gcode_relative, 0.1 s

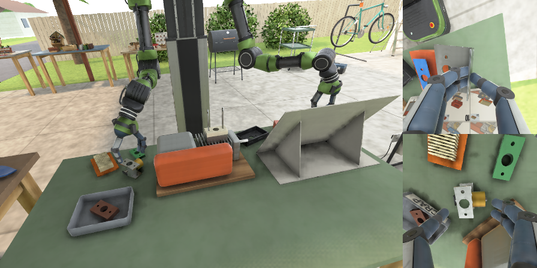R 568 -323 87, 8 -8 -99, -72 69 -12, 77, tips 0 -48 145, 12 47 146, -12 47 147. L 468 542 107, -5 -16 -99, 34 92 -17, 0, tips 0 7 144, 12 -7 146, -12 -6 146. Base. Camera 1223 -143 532, -85 13 -52, 18 98 -6

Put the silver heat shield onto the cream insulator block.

T1 G91 G1 X0.0 Y0.0 Z0.0 A0.0 B0.0 C0.0 S77.8
T2 G91 G1 X4.2 Y-13.9 Z17.2 A0.1 B0.0 C-1.9 S0.0
